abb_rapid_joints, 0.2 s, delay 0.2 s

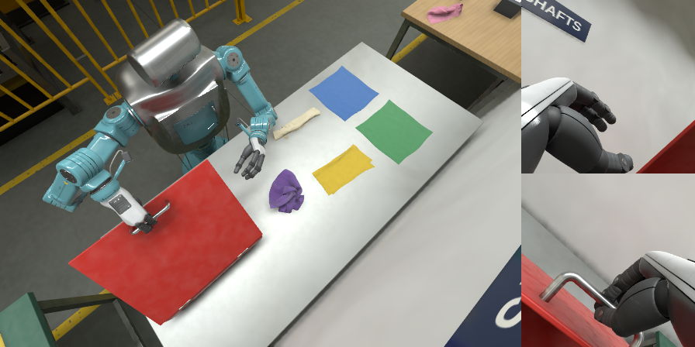R joints 110 58 -48 105 76 -103 37, 523 -314 367, 11 0 -99, 99 4 11, 0, tips 16 44 122, 21 53 125, 4 50 124. L joints 43 13 -27 123 30 -35 57, 541 -17 310, 29 -95 -15, -76 -13 -64, 44, tips 15 -17 125, 21 -76 125, 4 -76 126. Torso joints 208. Base. Camera 843 -138 1039, -33 21 -92, 62 79 -4
T_ROB_R: MoveAbsJ [110.3,57.5,-48.4,105.3,76.0,-103.5,37.4], vmax, fine, tool0;
T_ROB_R: g_MoveTo 0.0;
T_ROB_R: Set_thumb [15.9,44.2,122.1];
T_ROB_R: Set_index [20.6,53.5,125.4];
T_ROB_R: Set_middle [3.8,49.7,124.0];
T_ROB_L: MoveAbsJ [43.1,12.6,-26.5,122.9,30.1,-35.0,57.0], vmax, fine, tool0;
T_ROB_L: g_MoveTo 43.6;
T_ROB_L: Set_thumb [15.0,-17.5,124.8];
T_ROB_L: Set_index [21.5,-75.8,125.5];
T_ROB_L: Set_middle [3.8,-76.4,125.5];
Set_torso [208.4];
Set_base [0.0,0.0,0.0];

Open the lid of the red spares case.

T_ROB_R: MoveAbsJ [110.8,57.4,-48.2,105.3,76.1,-103.8,37.4], vmax, fine, tool0;
T_ROB_R: Set_thumb [18.0,62.0,114.0];
T_ROB_R: Set_index [19.6,34.1,116.3];
T_ROB_R: Set_middle [4.5,45.6,122.4];
T_ROB_L: MoveAbsJ [43.4,12.5,-26.2,123.4,30.0,-35.9,57.3], vmax, fine, tool0;
T_ROB_L: g_MoveTo 43.7;
T_ROB_L: Set_thumb [15.1,-17.2,124.8];
Set_base [0.0,0.1,0.0];
